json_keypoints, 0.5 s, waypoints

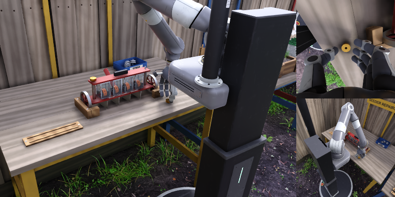R 401 -43 44, 0 0 -100, 96 -29 0, 44, tips 0 -35 176, 30 32 178, 0 33 178, -30 32 178. Base. Camera -634 756 719, 74 -48 -47, -52 -85 4
{"arm": {"points": [400.6, -43.5, 163.9, 370.2, -34.2, 43.9, 431.3, -52.4, 43.9], "thumb": [0.0, -34.5, 175.9], "index": [30.3, 32.2, 177.7], "middle": [0.0, 32.5, 178.3], "ring": [-30.3, 32.1, 178.3]}, "base": [0.0, 0.0, 0.000]}

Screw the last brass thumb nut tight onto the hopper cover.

{"arm": {"points": [401.1, -43.7, 151.8, 369.3, -44.1, 31.8, 432.7, -42.8, 31.8], "thumb": [0.0, -34.3, 175.9], "index": [30.3, 31.8, 177.8], "middle": [0.0, 32.4, 178.3], "ring": [-30.3, 32.4, 178.4]}}
